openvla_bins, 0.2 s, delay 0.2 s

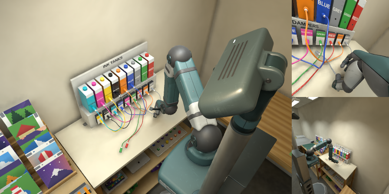R 54 97 1482, -35 61 71, 10 -73 68, 13, tips 17 27 106, 17 67 107, 7 43 74. Base. Camera 1197, 1 -68 -74

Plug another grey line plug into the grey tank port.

128 128 128 128 128 128 37 128 128 128 128 128 128 128 128 128 128 128 128
